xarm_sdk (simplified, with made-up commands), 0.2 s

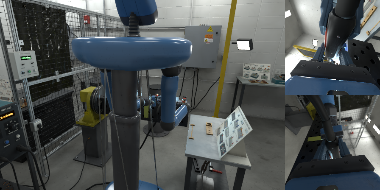R 476 -103 250, 40 91 -7, 0 8 100, 39. L 550 -106 249, 41 -91 8, 0 -9 -100, 46. Base. Camera -937 -372 791, 90 29 -31, 31 -95 1
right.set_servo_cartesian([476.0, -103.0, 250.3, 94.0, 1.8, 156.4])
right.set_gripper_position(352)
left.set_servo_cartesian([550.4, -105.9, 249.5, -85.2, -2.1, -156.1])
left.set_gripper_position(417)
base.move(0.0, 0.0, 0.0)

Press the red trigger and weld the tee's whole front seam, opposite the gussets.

right.set_servo_cartesian([475.0, -103.8, 252.7, 93.2, 2.1, 156.7])
right.set_gripper_position(262)
left.set_servo_cartesian([549.2, -107.4, 249.1, -85.1, -1.7, -155.9])
left.set_gripper_position(338)
base.move(-0.1, 0.0, 0.0)
